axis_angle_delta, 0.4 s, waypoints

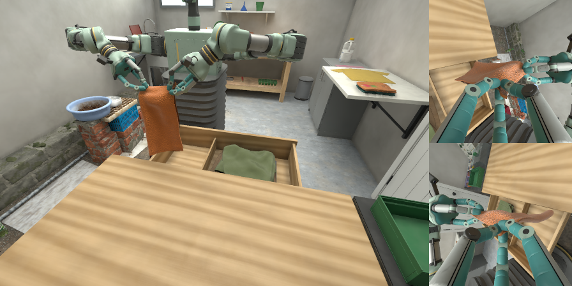R 536 -22 1127, 21 80 -57, -24 -52 -82, 0, tips 0 -4 145, 8 -2 146, -5 9 147. L 536 86 1128, 24 -72 -65, 25 -60 76, 2, tips 0 8 147, 9 -4 148, -7 -7 148. Base. Camera 1144 382 1358, -80 -19 -57, -24 97 1

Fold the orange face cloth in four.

right position: -0.6 0.0 -2.4; rotation: -0.51 0.83 0.21 0.1; gripper: 4.7; thumb: 0.0 2.8 -2.2; index: -3.9 -1.6 -3.7; middle: 3.6 -2.7 -3.9
left position: -0.6 0.0 -2.3; rotation: -0.21 0.91 -0.36 0.1; gripper: 4.8; thumb: 0.0 -3.3 -2.5; index: -4.0 2.1 -3.9; middle: 3.8 2.5 -4.0
